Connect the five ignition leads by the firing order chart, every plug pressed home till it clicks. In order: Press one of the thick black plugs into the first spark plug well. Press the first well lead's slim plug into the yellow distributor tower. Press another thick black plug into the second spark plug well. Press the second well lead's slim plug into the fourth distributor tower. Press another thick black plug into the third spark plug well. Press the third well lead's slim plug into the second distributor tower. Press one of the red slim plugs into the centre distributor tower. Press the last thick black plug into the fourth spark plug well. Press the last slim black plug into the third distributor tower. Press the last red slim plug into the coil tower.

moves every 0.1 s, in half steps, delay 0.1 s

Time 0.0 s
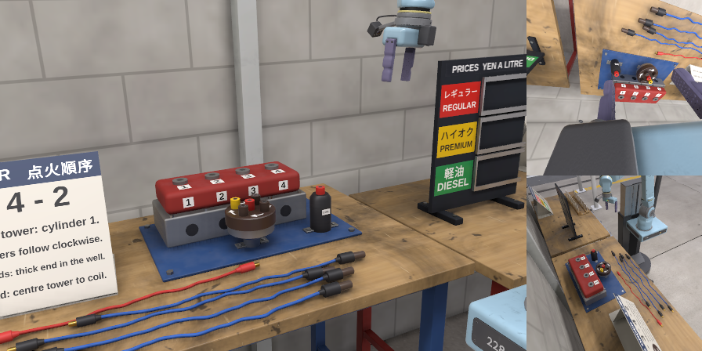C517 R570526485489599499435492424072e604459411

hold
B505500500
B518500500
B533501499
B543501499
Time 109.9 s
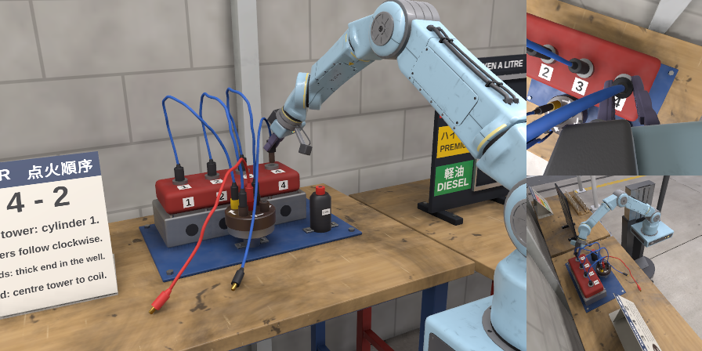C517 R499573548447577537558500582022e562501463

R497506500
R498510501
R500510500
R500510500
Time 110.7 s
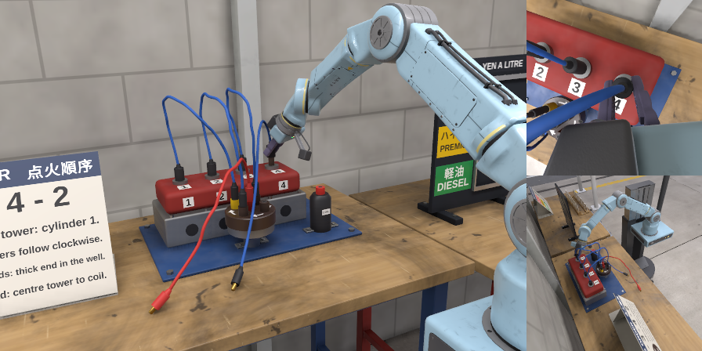C517 R499577548448577537558500582022e562503465

R500512500
R500512500
R500514500
R500516500
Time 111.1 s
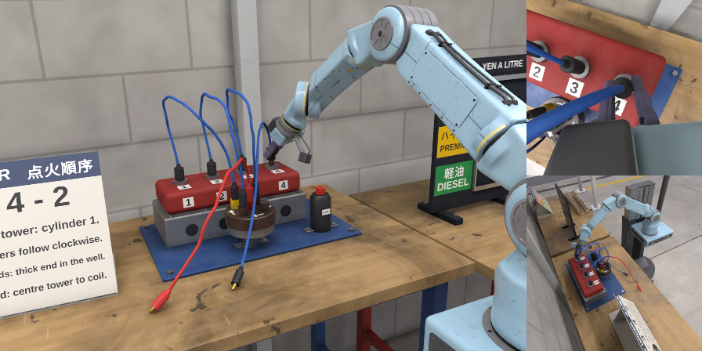C517 R499579548447576537558500582022e562504465

R500516500
R500516500
R500520500
R500522500
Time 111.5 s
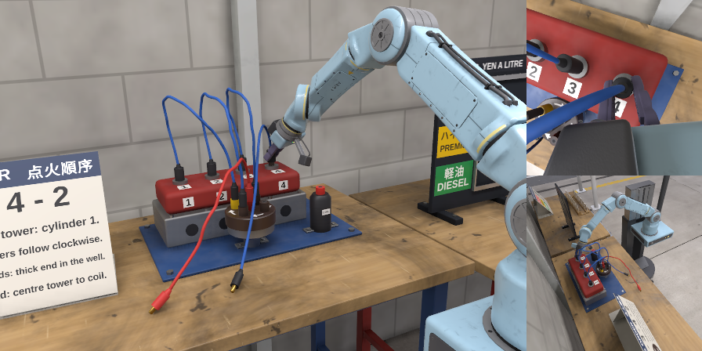C517 R499580548447576538558500582022e563504466

R500526500
R500530500
R500528500
R500526500
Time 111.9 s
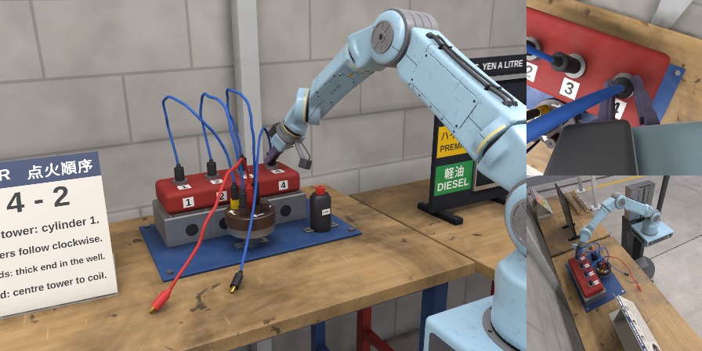C517 R499582548447576538558499582022e563505467

R500526500
R500530500
hold
R498502501499500498500
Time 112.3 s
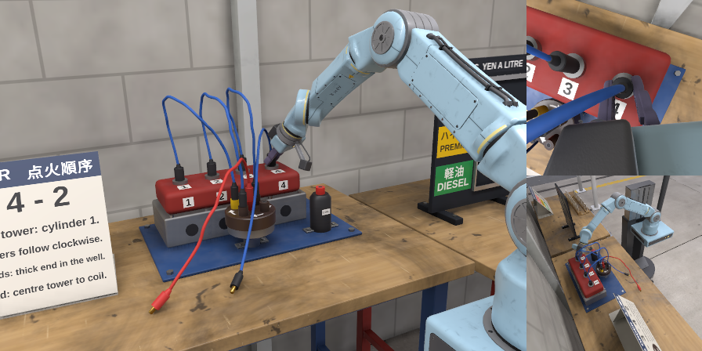C517 R499583548447575539558499582022e563506467

R500502500497500500500
hold
R498502501
hold
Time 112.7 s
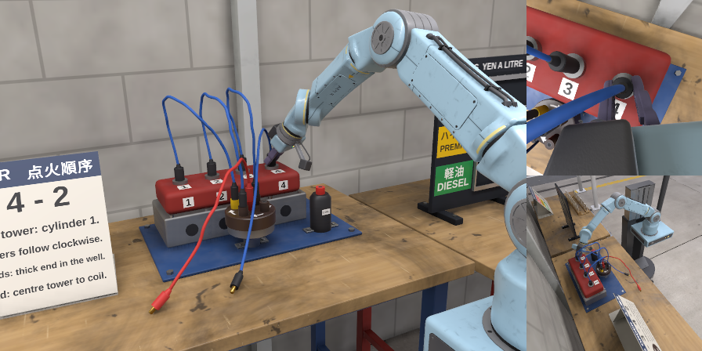C517 R499582548447576538558500582022e563506467

hold
R500502500499500498510
R500502500499500498507
hold
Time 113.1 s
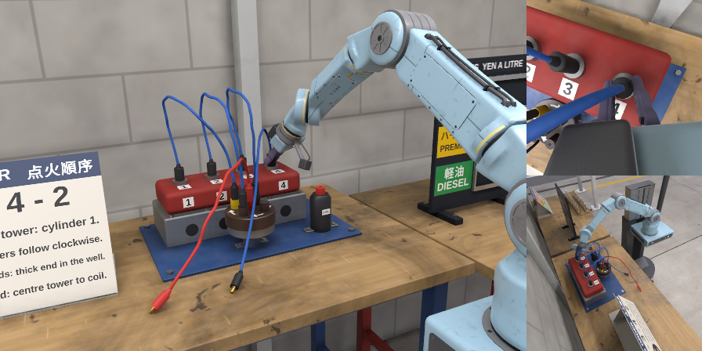C517 R499583548448577537558500582029e562506467

hold
R502498499
R508488491
R514476482
R517470472497502500500
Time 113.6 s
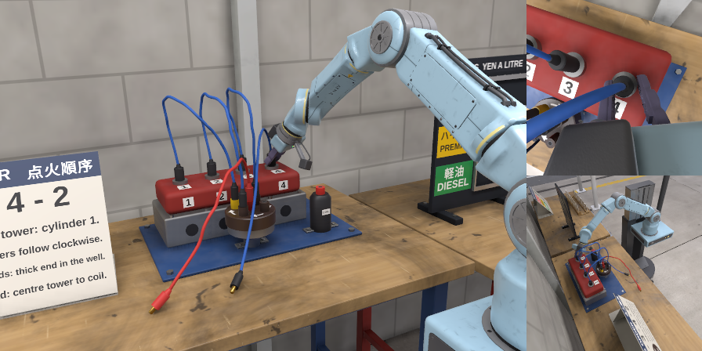C517 R500581546448577537558500582029e564502465

R518476461492506496500
R516486435485516494500
R510498407477526490500
R501514386470534487500
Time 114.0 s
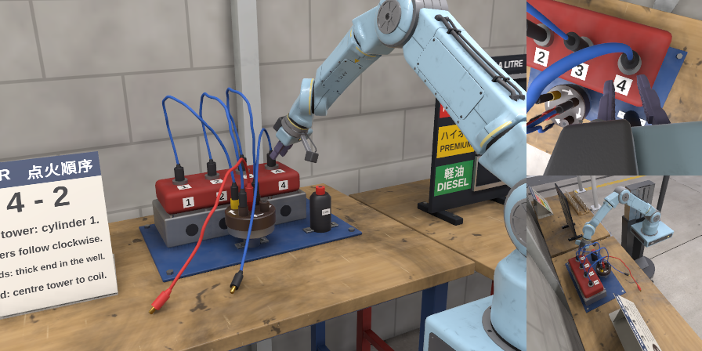C517 R504577535453581535565504576029e561491454

R495526378466538488500
R492534373464542492500
R488540376462544496500
R482544378461546502500
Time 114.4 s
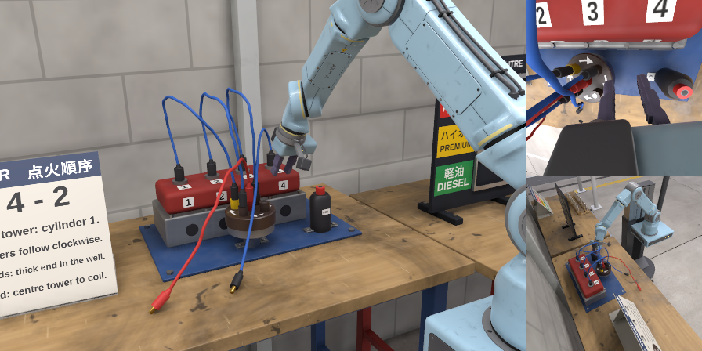C517 R503583508468592525585515551029e548485438

R475546378462546506500
R466546380462542506500
R456544383462536503500
R443544385463530501500
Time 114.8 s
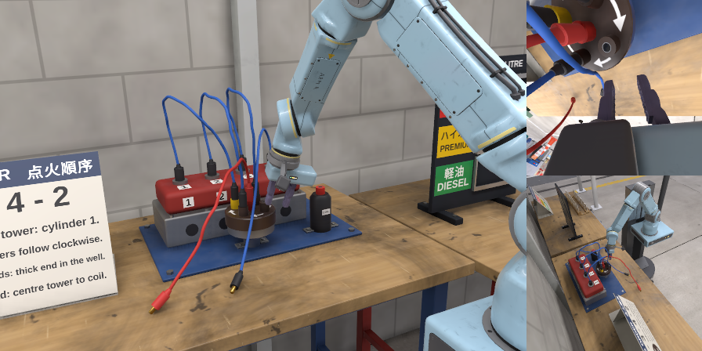C517 R498592482471595508595528515029e541484430

R436540393464524499500
R433538402465518497500
R437536417468512497500
R447540440475508497500
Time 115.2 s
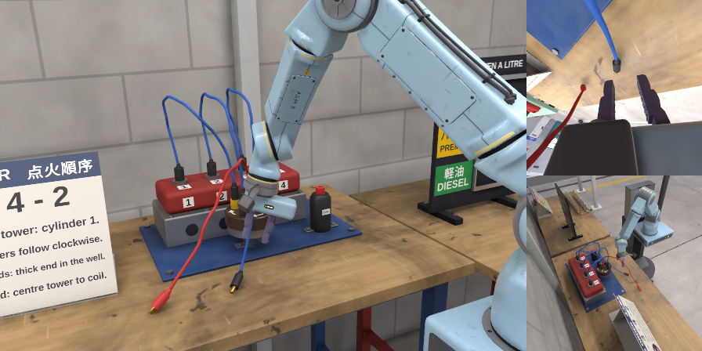C517 R484601459472595487596527491029e530490425

R462538466482506496500
R476532488
R490524503
R498514507498500501500
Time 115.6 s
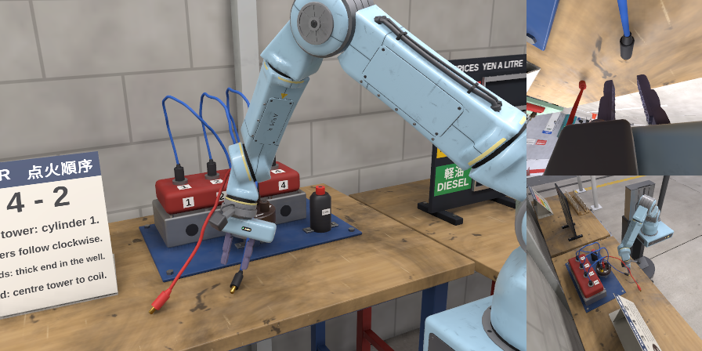C517 R477608453474594478596523484029e525497427

R500504503
hold
hold
hold
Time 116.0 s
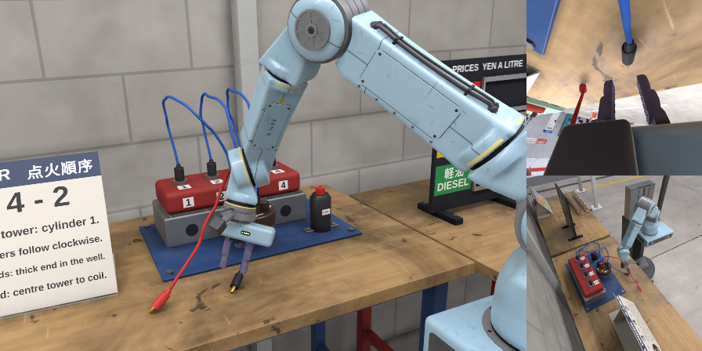C517 R477609453473594478596524484029e525497427

R503500500496500501500
R506502501492502503500
R508508504486506505500
R511514504481506505500
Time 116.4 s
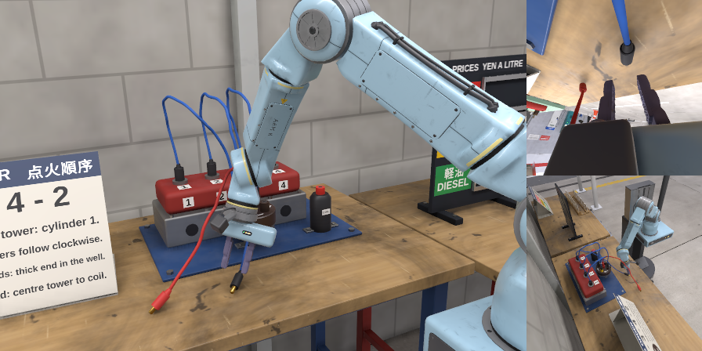C517 R478610454471592473595524481029e526498431

R508520507484504505500
R503524508490504503500
R500528510494502502500
R497528512
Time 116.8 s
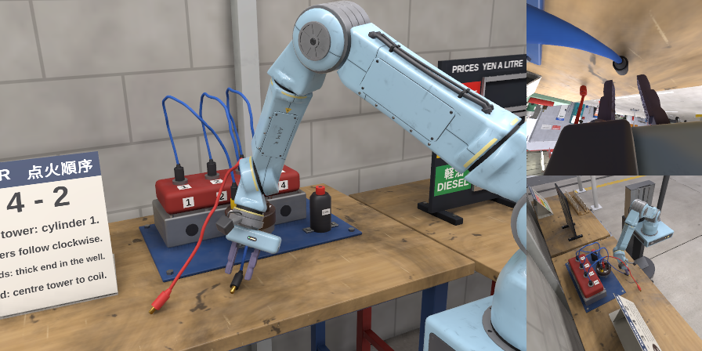C517 R479615455468588465594525476029e527504438

R497522510
R497514502
R504508499
R507504500
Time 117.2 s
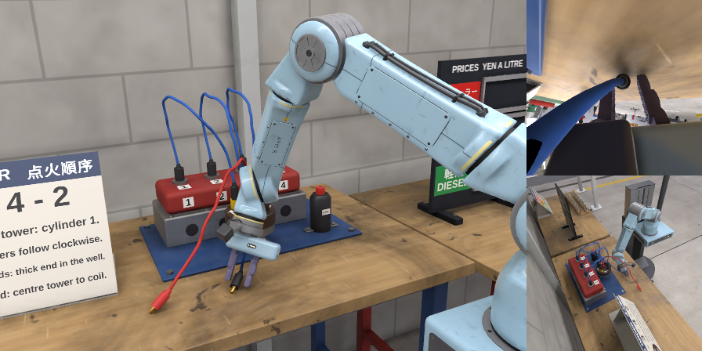C517 R479619457468588465594525476029e526506440

R504500499
R502500499
hold
R500500500500500500471
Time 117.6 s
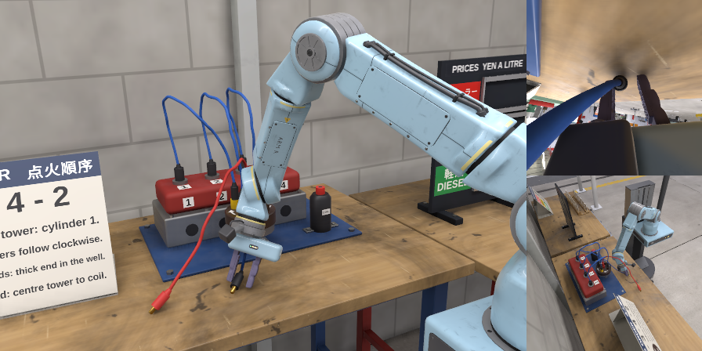C517 R479619456468588465594525476029e526506440

hold
hold
hold
hold
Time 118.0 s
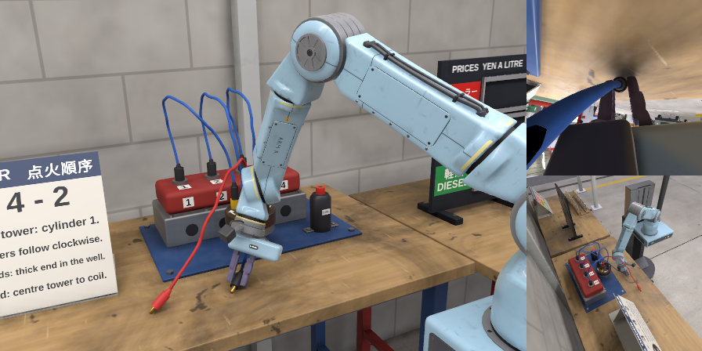C517 R479619456468588465594525476017e526506440

hold
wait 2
R504480502503500500500
R511460504508500501500
R527444512524500505500
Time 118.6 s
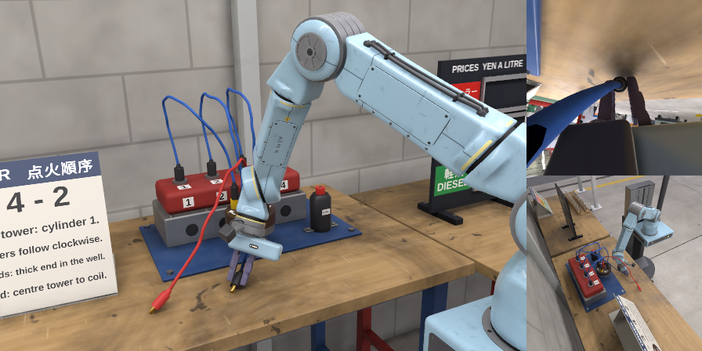C517 R480616457467589467594526476016e528502438

R539440521536500508500
R549438531546498508500
R551444537552498506500
R543452537548496501500
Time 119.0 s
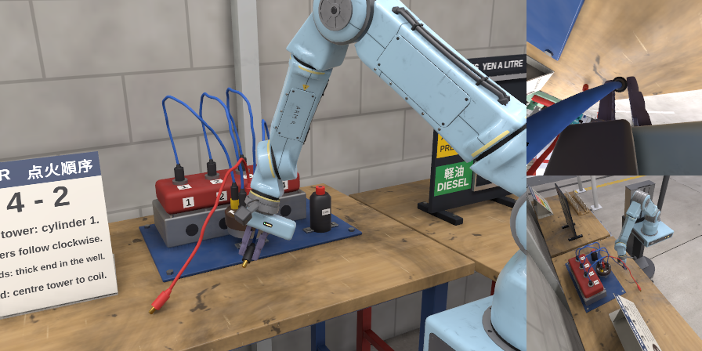C517 R489603462462592493592537486016e540486432

R536458538544496499500
R526462541545494496500
R523456553549492488500
R513452563551490484500e515482483
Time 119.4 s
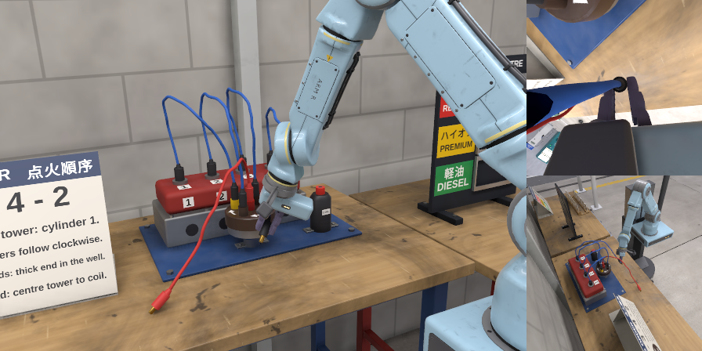C517 R496594471463590524593537504016e550479431

R501452567550488480500e489492473
R497454575549490475500e468500464
R491458567543492475500e460506467
R491468564536496475500e462514483
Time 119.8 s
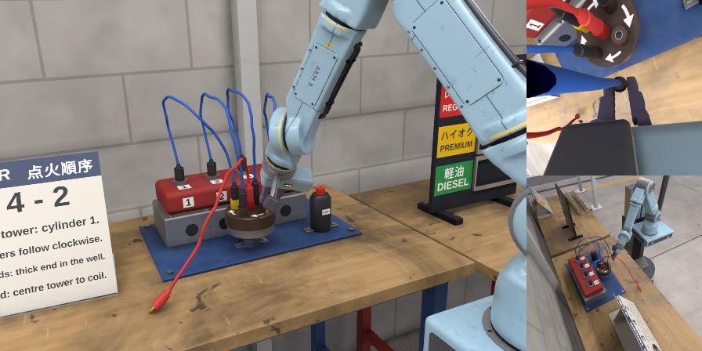C517 R496584486473581553596517522016e546478424

R492486559528498481500
R492502549519500488500
R493512533508500494500
R495514516503500498500
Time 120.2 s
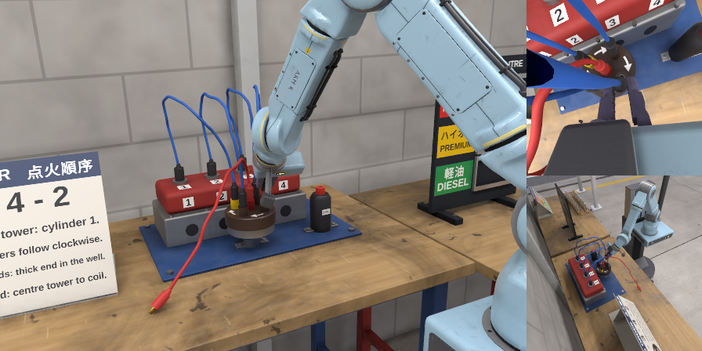C517 R495582498482572567597501525016e540483426

hold
hold
R500500500
hold
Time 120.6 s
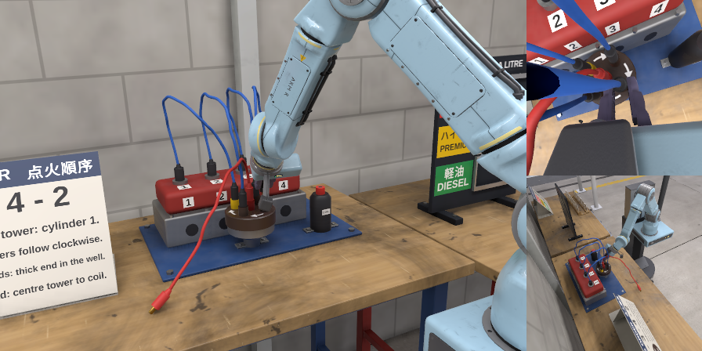C517 R494583499483572567597500525016e539484426

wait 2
R500502500
R502506499497500500500
R502508499
R500508500497500500500
R499510498
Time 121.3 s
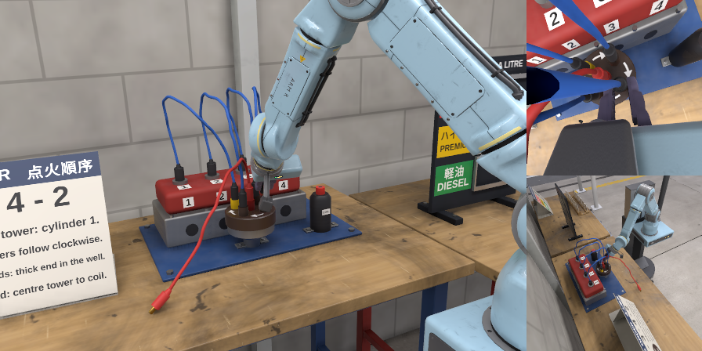C517 R495584499483573566597500525016e538485427

R500512500
R500512500
R500510500
R500510500
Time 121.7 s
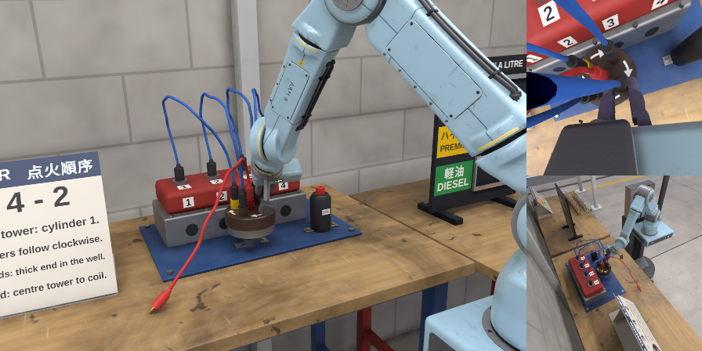C517 R494587499483573566597500525016e538486428

R500514500
R500516500
R500516500
R501518502
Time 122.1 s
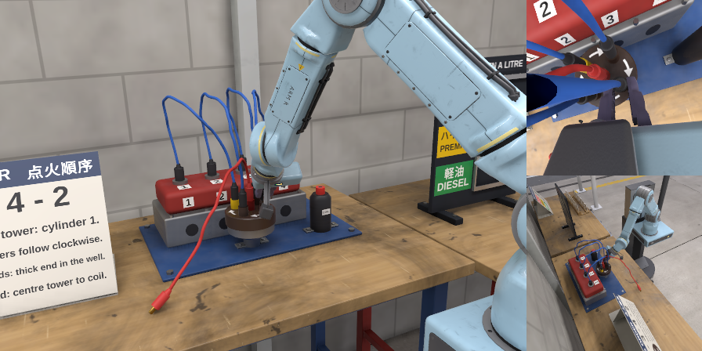C517 R494588499483573566597500525016e537487429

R501520502
R501524502
R501522502
R501526502
